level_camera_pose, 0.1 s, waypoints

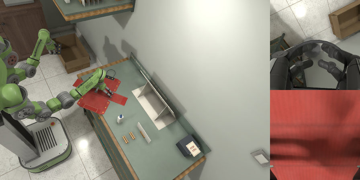R -105 1296 856, 0 100 1, -95 0 30, 126, tips 18 -102 127, 18 103 128, -18 103 128, -18 -103 128. L -562 1229 1222, 5 96 28, -13 -27 95, 14, tips 18 19 145, 18 -11 143, -18 -11 141, -18 14 141. Base. Camera 2108, 12 81 57, 99 -15 0
R474824464500600501405500530126t500500500i500500500m500500500r500500500 L360807556505596528487473595014t500500500i500500500m500500500r500500500 B500500500

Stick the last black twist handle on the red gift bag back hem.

R474825463500600500404500529126t500506505i500492505m500492505r500508505 L359808555505596528487473595011i500502500m500508497r500491498
